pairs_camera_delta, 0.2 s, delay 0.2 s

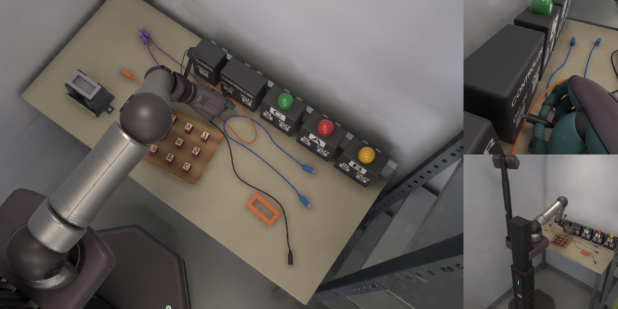R -24 -158 1533, 28 -12 95, 81 57 -17, 1, tips 18 34 106, 18 56 108, 7 44 66, -10 42 58, -21 41 53. Camera 1461, 0 -29 -96

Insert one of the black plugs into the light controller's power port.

position x=+2 y=-2 z=+1 rotation rx=+0.2 ry=+0.3 rz=-0.3 grip=-1 thumb thumb_x=+0 thumb_y=+2 thumb_z=-1 index index_x=+0 index_y=-3 index_z=-2 middle middle_x=+0 middle_y=+0 middle_z=+1 ring ring_x=+0 ring_y=+0 ring_z=+0 little little_x=+0 little_y=+0 little_z=+1
